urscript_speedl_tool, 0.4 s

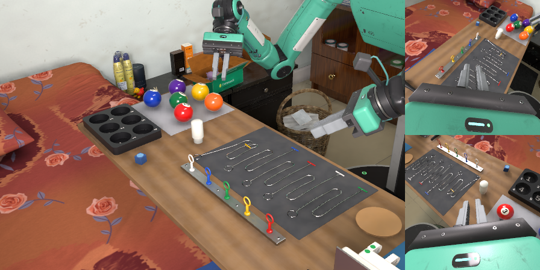R 14 524 1189, -16 63 -76, -99 -8 15, 14. L 202 477 794, -75 57 34, 43 2 90, 14. Camera 672, -3 51 86, 100 6 0

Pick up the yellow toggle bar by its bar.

speedl(in_tool([-0.008, -0.087, 0.174, 0.46, -0.37, -0.38]), a=5) # right
rq_move(222) # right
speedl(in_tool([0.003, 0.050, 0.215, -0.41, -0.39, 0.37]), a=5) # left
rq_move(223) # left
